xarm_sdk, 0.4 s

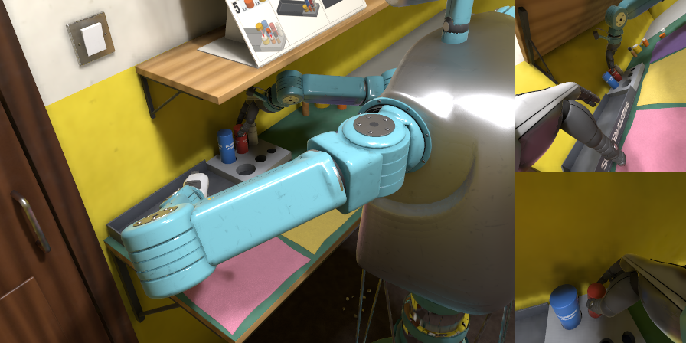R 632 -56 107, 35 48 -81, 78 -63 -4, 16, tips 15 26 124, 16 69 125, 7 45 63. L 459 244 117, 27 -26 -93, -68 63 -37, 96, tips 15 12 123, 21 -106 124, 4 -106 125. Base. Camera -217 738 813, 57 -57 -60, -75 -66 -9
right.set_servo_cartesian([632.3, -56.0, 107.0, -177.4, -36.2, 49.7])
right.set_gripper_position(141)
right.move_thumb(15.5, 25.7, 124.1)
right.move_index(15.8, 68.7, 125.1)
right.move_middle(6.5, 44.6, 63.0)
left.set_servo_cartesian([459.3, 244.3, 117.3, -158.0, -0.1, -133.0])
left.set_gripper_position(850)
left.move_thumb(15.2, 12.0, 123.1)
left.move_index(21.2, -105.6, 124.2)
left.move_middle(4.1, -106.2, 125.3)
base.move(0.0, 0.0, 0.0)

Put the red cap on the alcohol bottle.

right.set_servo_cartesian([632.3, -56.0, 102.9, -177.4, -36.3, 49.7])
right.set_gripper_position(7)
right.move_thumb(16.4, 36.3, 121.9)
right.move_index(16.7, 59.2, 122.9)
right.move_middle(6.5, 44.6, 62.9)
base.move(-0.1, 0.1, 0.0)
